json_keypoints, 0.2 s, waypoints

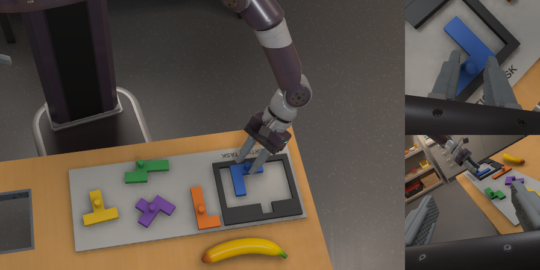R 275 -208 263, 50 86 -14, 84 -52 -18, 94. L 532 294 47, 26 -53 -81, -90 -44 0, 32. Camera 1119 -121 1414, -44 21 -87, 34 94 6
{"right": {"points": [214.8, -310.7, 279.6, 226.8, -178.6, 273.1, 322.2, -237.4, 252.6]}, "left": {"points": [500.3, 357.1, 143.4, 508.6, 282.1, 46.5, 555.4, 305.2, 46.7]}}

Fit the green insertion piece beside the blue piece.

{"right": {"points": [214.1, -310.9, 279.8, 226.2, -178.8, 273.2, 321.6, -237.7, 252.8]}, "left": {"points": [500.8, 337.5, 195.1, 500.3, 262.2, 98.1, 549.5, 279.6, 98.4]}}
